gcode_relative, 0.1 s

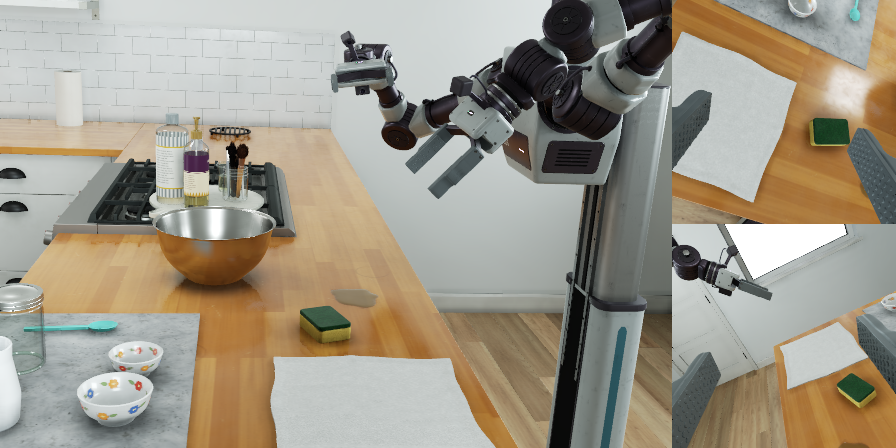R 441 -83 1337, 9 99 -9, 98 -10 -16, 104. L 404 413 1250, 68 0 -73, 12 -99 11, 104. Camera 681 1612 1510, -11 -96 -27, -99 10 5

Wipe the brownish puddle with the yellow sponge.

T1 G91 G1 X2.1 Y11.8 Z-12.5 A-1.3 B0.5 C-2.2 S104.0
